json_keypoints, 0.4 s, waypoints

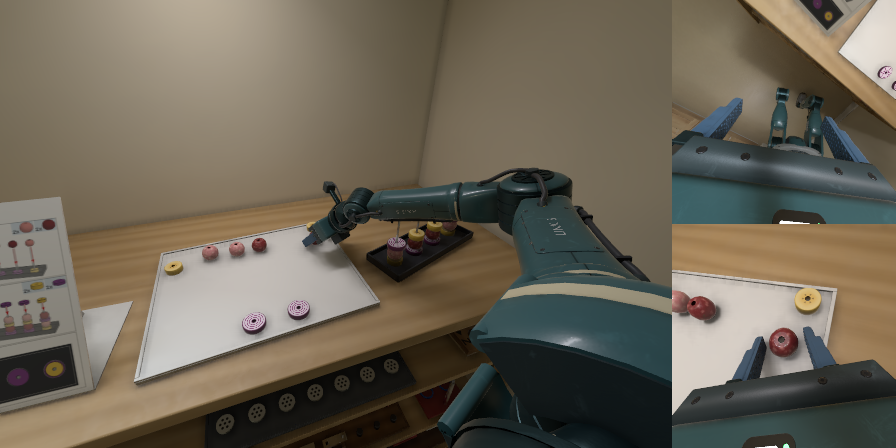R 610 -431 27, 70 7 -71, 10 -99 0, 53. L 376 181 323, 0 0 -100, 0 -100 0, 110. Base. Head -41 31. Camera 97 -59 447, 65 -56 -51, -66 -76 0
{"right": {"points": [526.0, -439.7, 111.9, 606.6, -394.9, 26.9, 614.2, -467.4, 27.2]}, "left": {"points": [375.5, 180.8, 443.4, 375.6, 115.8, 323.4, 375.4, 245.8, 323.4]}, "base": [0.0, 0.0, 0.000], "head": [-0.715, 0.540]}

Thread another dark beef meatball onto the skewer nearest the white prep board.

{"right": {"points": [526.2, -439.7, 112.6, 607.1, -399.4, 27.5, 613.6, -462.7, 27.5]}, "left": {"points": [375.4, 180.6, 443.5, 375.5, 115.7, 323.5, 375.3, 245.7, 323.5]}, "base": [0.1, -0.2, 0.000], "head": [-0.714, 0.540]}
